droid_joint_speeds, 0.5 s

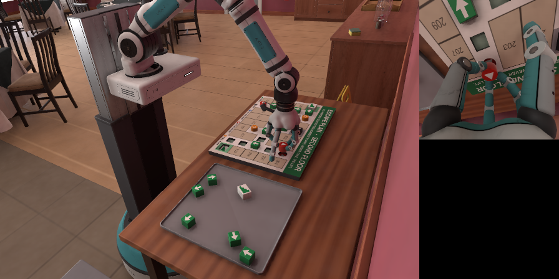R joints -16 46 100 0 33 -6, 580 148 61, 0 0 -100, 93 37 0, 27, tips 0 -20 146, 89 -29 145, 13 18 146, -13 18 146, -89 -29 145. Torso joints 746. Base. Camera 956 -676 689, -55 63 -55, 78 61 -9

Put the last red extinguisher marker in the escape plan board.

[0.00, 0.10, -0.03, 0.00, -0.07, 0.02, 0.92, 0.000, 0.000, 0.000, 0.000, 0.000, 0.000, 0.000, 0.000, 0.000, 0.001, -0.002, -0.002, 0.000, 0.000, 0.000, 0.000, 0.000, 0.000, 0.000]
